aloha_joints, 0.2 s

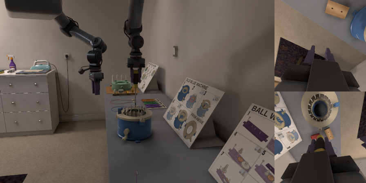R joints 90 -8 -127 70 -54 12 -76, 484 42 273, 0 1 -100, -93 37 0, 30. L joints 50 48 -92 110 -67 -35 145, 310 215 189, 0 0 -100, 0 -100 0, 36. Torso joints 748. Base. Camera -71 -932 473, 49 84 -23, 87 -50 1
[0.879, 0.838, -1.607, 1.928, -1.169, -0.610, 2.538, 0.38, 1.571, -0.132, -2.215, 1.230, -0.951, 0.206, -1.331, 0.32, 0.748, 0.000, 0.000, 0.000]

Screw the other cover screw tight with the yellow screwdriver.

[0.877, 0.837, -1.607, 1.925, -1.166, -0.611, 2.535, 0.38, 1.565, -0.135, -2.210, 1.214, -0.958, 0.208, -1.813, 0.00, 0.749, 0.000, 0.000, 0.000]
